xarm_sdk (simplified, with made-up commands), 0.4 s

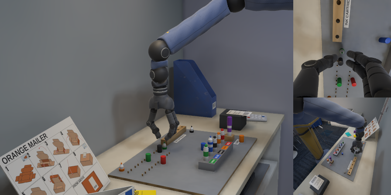R 808 -375 78, -5 2 -100, -95 29 5, 24, tips 0 -24 177, 15 23 178, -15 23 178. Base. Camera 586 1161 603, 18 -96 -23, -98 -18 -3
arm.set_servo_cartesian([808.0, -374.9, 78.0, 177.0, 0.1, -107.0])
arm.set_gripper_position(133)
arm.move_thumb(0.0, -23.6, 176.7)
arm.move_index(15.2, 22.6, 178.2)
arm.move_middle(-15.2, 22.9, 178.2)
base.move(0.0, 0.0, 0.0)

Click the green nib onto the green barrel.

arm.set_servo_cartesian([807.7, -373.6, 54.5, 177.0, 0.1, -107.0])
arm.set_gripper_position(129)
arm.move_thumb(0.0, -23.4, 176.7)
arm.move_index(15.2, 21.6, 178.2)
arm.move_middle(-15.2, 22.0, 178.2)
base.move(0.0, 0.1, 0.0)
